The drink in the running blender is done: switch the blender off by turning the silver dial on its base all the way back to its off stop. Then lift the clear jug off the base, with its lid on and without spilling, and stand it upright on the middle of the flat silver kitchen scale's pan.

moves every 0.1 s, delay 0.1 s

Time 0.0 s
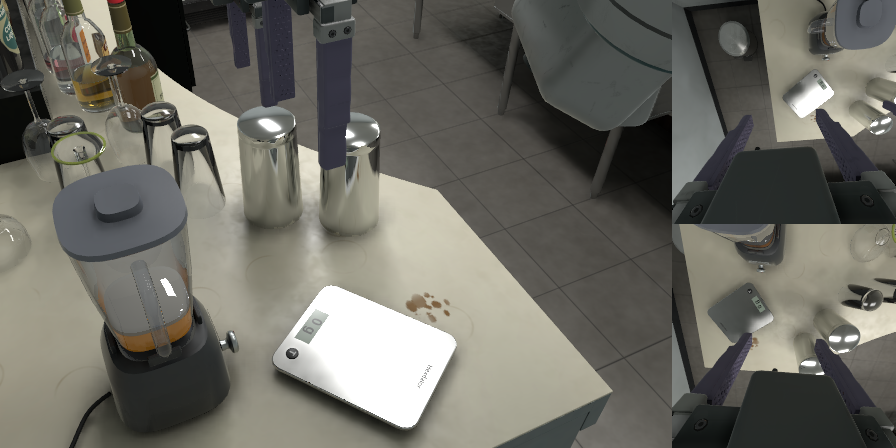C544 R477607420500600500458500591080e515552459 L495573351500600500458500591080e536527317

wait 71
R500509495496501501466 L502498496
R499519489492501503500 L504496492
R499532482487502505500 L507493486
R497540477484503506500 L508491483
R497545474482504507500 L509490481e505501482
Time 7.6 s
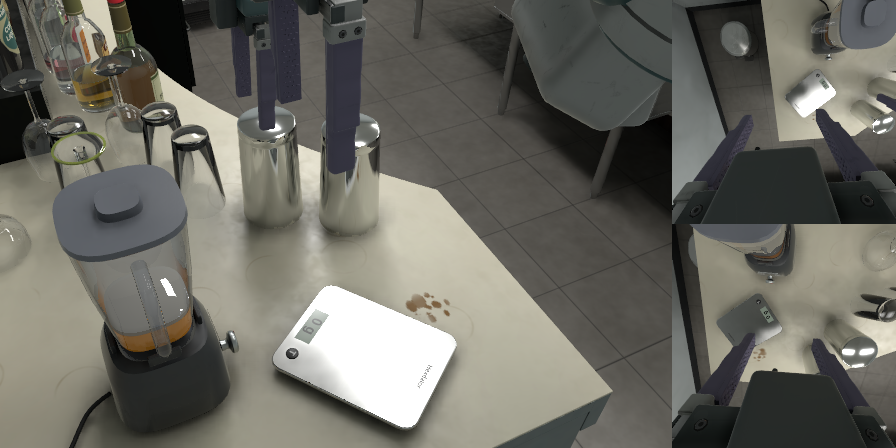C544 R477615415496599488459509591068e518553461 L497571348500600500458500591080e537526314

R497546473481504507500 L509490480e505505483
R498545473481504507500 L508492483
R497544473481504507500 L506494488
R497544474481504507500 L503498494
R498543474481503507500 L501499497
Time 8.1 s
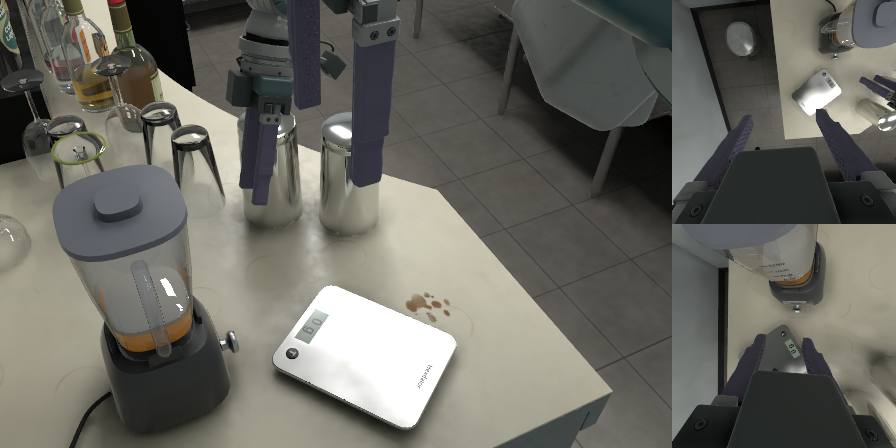C544 R475637402484590459463533587046e525564460 L500567340500600500458500591080e539527306

R498536479485503506500
R499526485489503505500
R499514492494502503500
hold
hold
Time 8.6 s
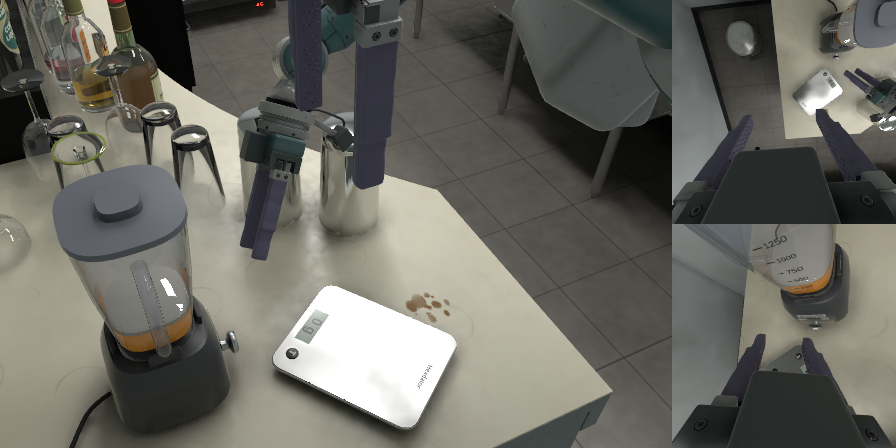C544 R474651394475578443463547580046e531576452 L500567340500600500458500591080e540527305

hold
hold
hold
R500501500
R500503500 L500502500
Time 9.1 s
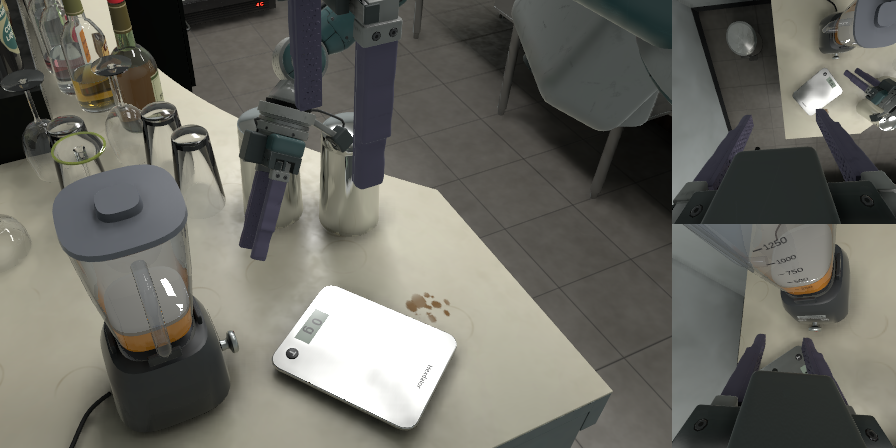C544 R474651394475578443463547580046e531576452 L500567340500600500458500591080e540527305

R500508500e500508500 L500508500e500508500
R500515500e500515501 L500515500e500516500
R500522500e500522500 L501523500e500523500
R500527500e500525497 L500527500e500526499
R500528500e500526497 L500528500e500526499
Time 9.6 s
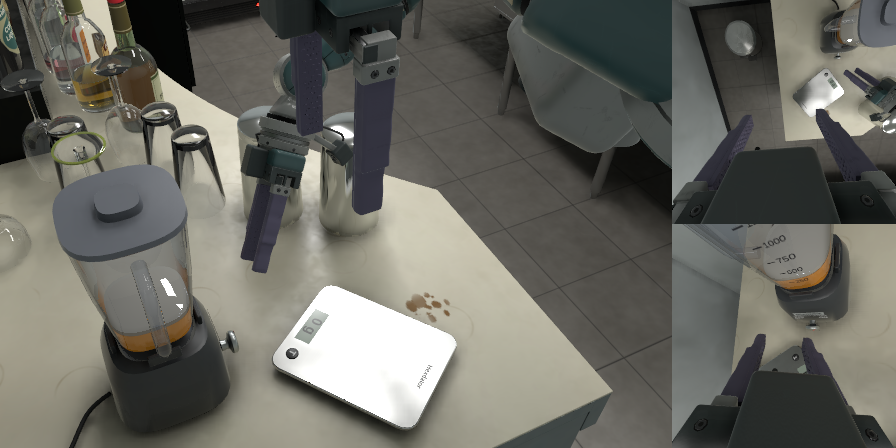C544 R474658394475578443463547580046e531581451 L500574340500600500458500591080e540532305

R500527500e500525498 L500526500e500525500
R500524500e500523500 L500523500e500523500
R500523500e500523500 L500523500e500523500
R500522500e500522501 L500522500e500522500
R500522500e500523500 L500523500e500523500
